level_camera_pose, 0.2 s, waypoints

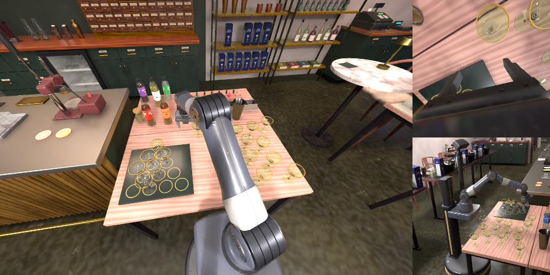R -113 611 643, 0 99 15, 100 0 -2, 98. Base. Head -7 48. Camera 777, 0 74 67, 100 0 0
R472653411500599515600500498098 B500500500 E500500

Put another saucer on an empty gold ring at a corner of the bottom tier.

R479654423501598517600500495098
